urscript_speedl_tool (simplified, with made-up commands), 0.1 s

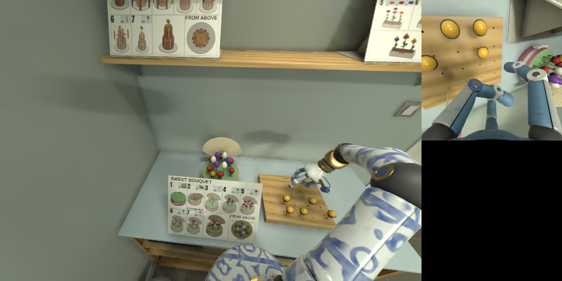R 409 632 423, -44 90 3, -70 -36 62, 48, tips 0 28 103, 29 17 147, -30 17 147. Base. Camera 1628, 0 64 77, 100 0 0

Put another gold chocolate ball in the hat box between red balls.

speedl(in_tool([-0.095, -0.203, -0.073, -0.06, 0.21, 0.45]), a=5)
rq_move(169)
set_thumb([0.000, 0.000, 0.000])
set_index([0.000, 0.000, 0.000])
set_middle([0.000, 0.000, 0.000])
set_base([0.000, 0.000, 0.00])
